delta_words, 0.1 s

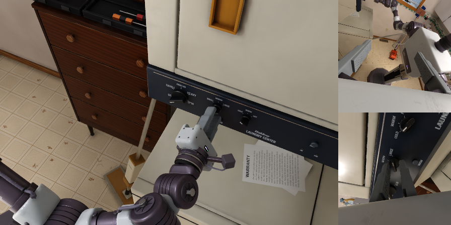R 120 635 461, 44 0 90, 46 86 -23, 22. L -621 406 731, 61 41 -68, -65 -24 -73, 104. Camera 1922, 1 81 58, 100 -1 0

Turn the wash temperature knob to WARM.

R left 4 up 1 near 17 tipnear 5 ccw 1 tipright 11 L right 0 tipaway 0
